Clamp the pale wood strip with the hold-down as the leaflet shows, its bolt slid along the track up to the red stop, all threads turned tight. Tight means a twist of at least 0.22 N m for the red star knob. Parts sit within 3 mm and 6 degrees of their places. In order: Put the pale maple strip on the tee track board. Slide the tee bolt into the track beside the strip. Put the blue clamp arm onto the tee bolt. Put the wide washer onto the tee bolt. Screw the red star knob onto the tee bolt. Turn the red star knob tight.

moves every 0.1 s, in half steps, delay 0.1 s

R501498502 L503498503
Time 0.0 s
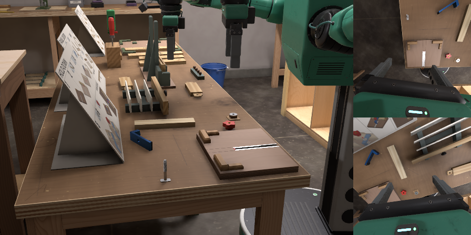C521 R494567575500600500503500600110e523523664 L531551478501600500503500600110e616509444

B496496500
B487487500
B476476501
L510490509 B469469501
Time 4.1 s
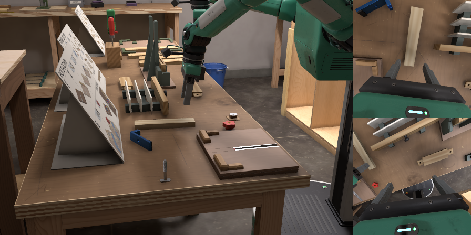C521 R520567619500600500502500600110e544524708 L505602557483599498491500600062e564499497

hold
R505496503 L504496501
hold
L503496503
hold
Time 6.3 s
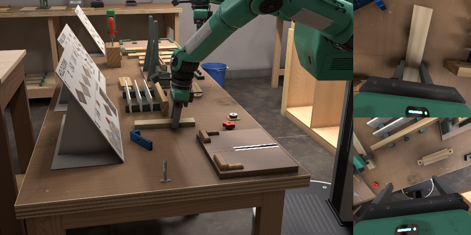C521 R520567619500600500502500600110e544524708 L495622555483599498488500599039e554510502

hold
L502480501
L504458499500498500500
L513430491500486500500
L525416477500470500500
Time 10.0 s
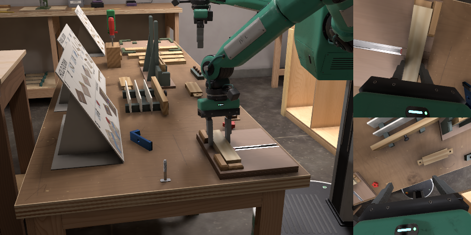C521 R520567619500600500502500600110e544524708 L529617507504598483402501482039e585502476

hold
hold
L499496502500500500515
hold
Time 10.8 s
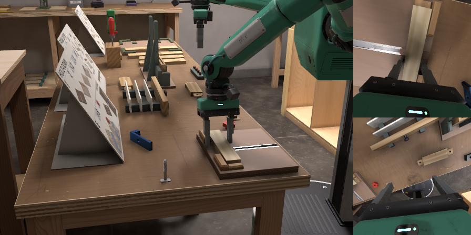C521 R520567619500600500502500600110e544524708 L529617507504599483402501482054e585502476

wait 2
L501480502
L499460498500504500474
L485446479496522501500
L466444456492544500500
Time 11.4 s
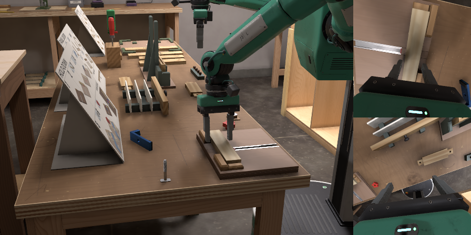C521 R520567619500600500502500600110e544524708 L528612506503598483401501485035e589500475

L445462432487566501500
L431486416485584502500
L424496410484592506500
L424496410485594509500
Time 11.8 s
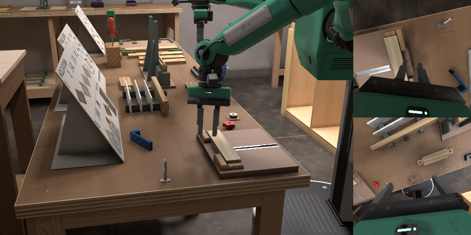C521 R520567619500600500502500600110e544524708 L517606493493597476404500529028e591501473

L426494412486594513500
L425494414488592515500
L434496427490580514500
L449496443493564513500
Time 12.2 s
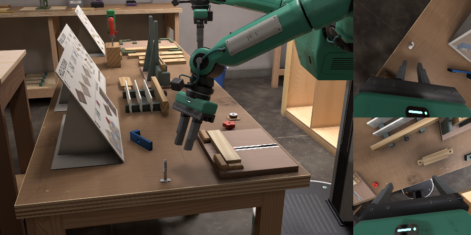C521 R520567619500600500502500600110e544524708 L500605473470593481446500584028e597510466

L466496464496542509500
L484494483498522506500
L495494495
hold
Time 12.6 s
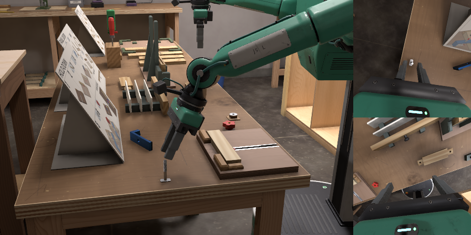C521 R520567619500600500502500600110e544524708 L492605464459591491477500597028e600517463

hold
L501498502
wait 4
L503496503
L503496505
hold
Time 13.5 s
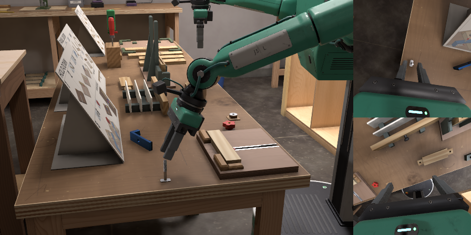C521 R520567619500600500502500600110e544524708 L492605464459591491478500597028e600517463

hold
hold
L505510503498508499500
L507522506498516499500
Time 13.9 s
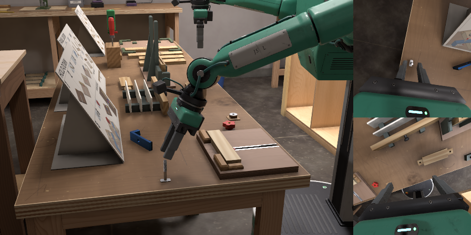C521 R520567619500600500502500600110e544524708 L492605465459591491478500598028e600517463

L502532507500514500500
L495534503500508500500
L491530502
L491524502
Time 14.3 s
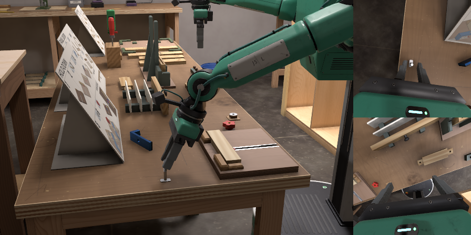C521 R520567619500600500502500600110e544524708 L492613465459591494487500599028e598520463

L495512503
hold
hold
L504496501499500502472
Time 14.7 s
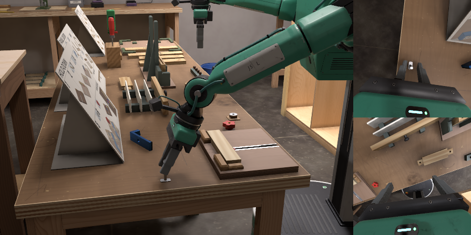C521 R520567619500600500502500600110e544524708 L490616465459591494487500599028e595521464

hold
L502498501500500500500
hold
hold
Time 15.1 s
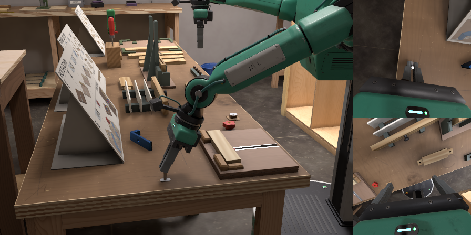C521 R520567619500600500502500600110e544524708 L490616465458591494487500599006e595521464

hold
L501480502
L505460503500504500500
L521438514501522498500
L541426525499542498500
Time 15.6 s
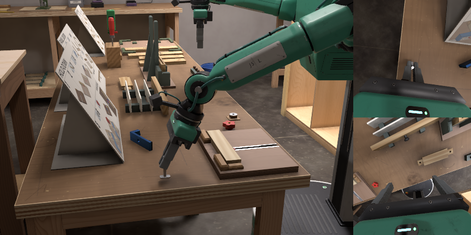C521 R520567619500600500502500600110e544524708 L491611465458591496490500600006e600520462

L563430537499566496500
L580444548498586493500
L587462554498594493500
L589476554496596493500
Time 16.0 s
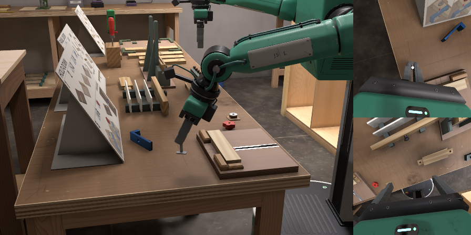C521 R520567619500600500502500600110e544524708 L505597474464592516543501590006e617530455

L590488552495598495500
L592496551495596495500
L595506550493596496500
L593512547493596496500
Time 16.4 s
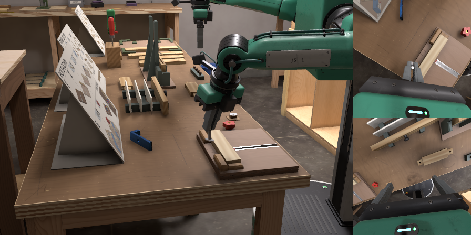C521 R520567619500600500502500600110e544524708 L524596485485594531592501540006e624540454

L594518545492598498500
L592522545494598498500
L592524543494598498500
L592524543494598500500
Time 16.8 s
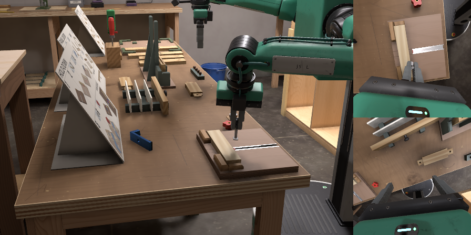C521 R520567619500600500502500600110e544524708 L543600495508595529595501468006e628547453

L590526542495596503500e516524500
L587526539495594503500e523526500
L580522535495588503500e520530501
L568518532497578503500e516522502
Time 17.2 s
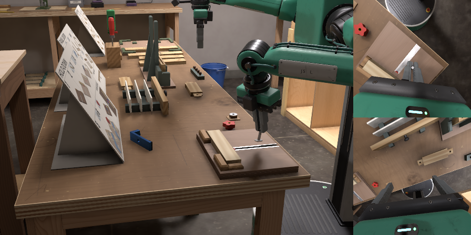C521 R520567619500600500502500600110e544524708 L559605502520597516558501418006e632553454

L550514523499556502500e514514502
L531506514499532502500e510506501
L514502508499516502500e502502501
Le498500499
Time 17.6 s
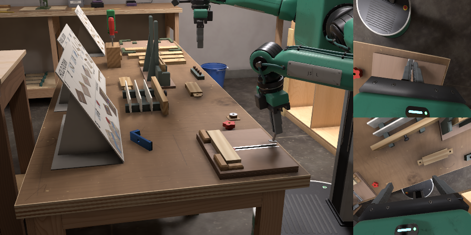C521 R520567619500600500502500600110e544524708 L570608507522597505518501402006e636558454

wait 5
L502498501
hold
hold
hold
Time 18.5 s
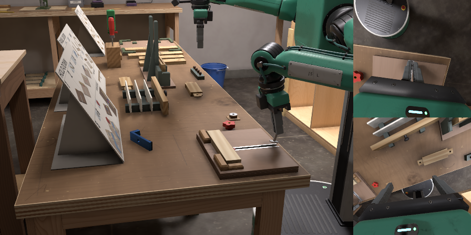C521 R520567619500600500502500600110e544524708 L570609507522597504515501401006e636559454

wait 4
L499506502
L495514503502500501500
L494514500
L494510500500500500500
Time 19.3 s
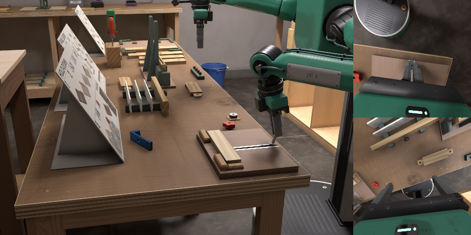C521 R520567619500600500502500600110e544524708 L569611507522597505515502401006e635558454

L494508500501500496500
L492504500503500490500
L490504499503500482500
L486504498504500476500
